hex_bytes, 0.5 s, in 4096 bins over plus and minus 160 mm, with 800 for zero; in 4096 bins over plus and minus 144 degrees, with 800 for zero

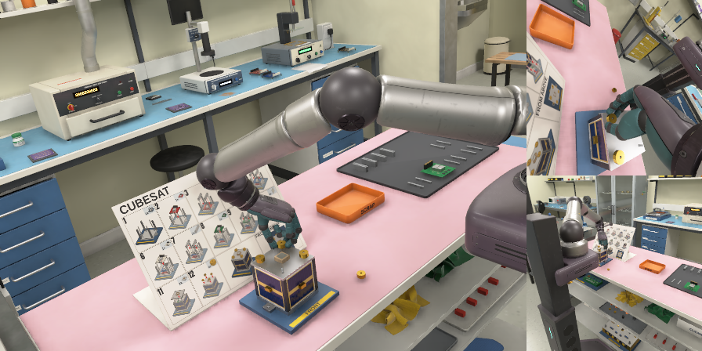R -44 597 957, 1 100 0, 99 -1 15, 14, tips 15 31 125, 24 59 126, 6 61 126, -10 40 66, -21 39 60. Base. Camera 1585, -6 41 91, 99 14 0

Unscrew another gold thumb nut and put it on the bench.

7FB8088038007FF673FF78178D77A17E478A7CC7F878E7C38017FF7C28087FF7E4800800800
